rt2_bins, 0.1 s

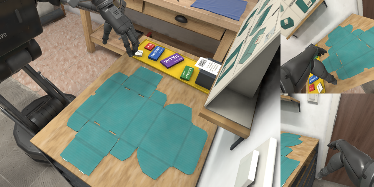R 644 -364 93, 35 47 -81, 93 -12 34, 96, tips 15 -12 123, 21 106 124, 4 106 125, -13 107 122, -28 104 102. L 515 131 194, 0 0 -100, -100 0 0, 96, tips 15 12 123, 21 -106 124, 4 -106 125, -13 -107 122, -28 -104 102. Base. Camera 846 -317 611, -28 57 -77, 86 51 7

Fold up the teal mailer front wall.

0 142 151 123 122 126 137 0 128 128 128 128 128 128 128 128 128 128 128 128 128 128 128 128 128 128 128 128 128 0 128 128 128 128 128 128 128 128 128 128 128 128 128 128 128 128 128 128
